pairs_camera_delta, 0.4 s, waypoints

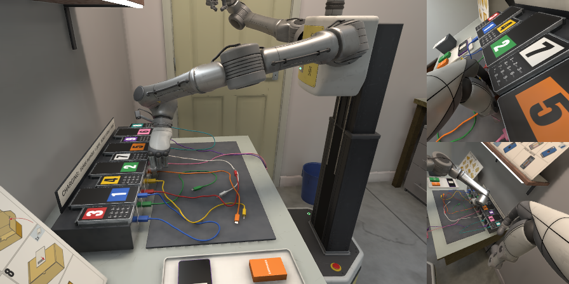R 24 -562 1158, 13 95 30, -71 29 -64, 12, tips 16 31 122, 18 71 124, 7 47 80, -11 44 71. L -189 99 895, -8 91 41, -10 -42 90, 3, tips 17 -37 122, 19 -63 123, 7 -49 67, -11 -47 60. Base. Camera 487, 0 -91 -41

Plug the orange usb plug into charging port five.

R: position x=-2 y=+1 z=+0 rotation rx=+0.0 ry=+0.0 rz=-0.1 grip=-1 thumb thumb_x=+0 thumb_y=-1 thumb_z=+0 index index_x=+0 index_y=+0 index_z=+0 middle middle_x=+0 middle_y=+0 middle_z=+0 ring ring_x=+0 ring_y=+0 ring_z=+0 | L: position x=+0 y=+1 z=+1 rotation rx=+0.1 ry=+0.1 rz=+0.0 grip=+2 thumb thumb_x=+0 thumb_y=+1 thumb_z=+0 index index_x=+0 index_y=-1 index_z=+0 middle middle_x=+0 middle_y=+1 middle_z=+1 ring ring_x=+0 ring_y=+0 ring_z=+0 | base forward=+0 left=+0 turn_left=+0.0
